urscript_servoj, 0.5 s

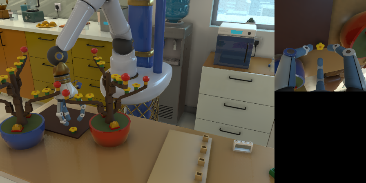R joints -8 31 -20 111 38 41 -100, 515 -9 64, 11 22 -97, 47 85 24, 45, tips 0 -31 146, 26 15 146, -26 15 147. Torso joints 503. Base. Camera 1198 559 585, -84 -35 -42, -39 92 1
servoj([-0.1397, 0.5470, -0.3532, 1.9429, 0.6644, 0.7106, -1.7419])
rq_move(175)
set_thumb([0.000, -0.031, 0.146])
set_index([0.026, 0.015, 0.146])
set_middle([-0.026, 0.015, 0.147])
set_torso([0.503])
set_base([0.000, 0.000, 0.0000])

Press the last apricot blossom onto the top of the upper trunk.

servoj([-0.1376, 0.5632, -0.3436, 1.9408, 0.6726, 0.6945, -1.7488])
rq_move(174)
set_thumb([0.000, -0.031, 0.147])
set_base([0.000, 0.000, 0.0001])
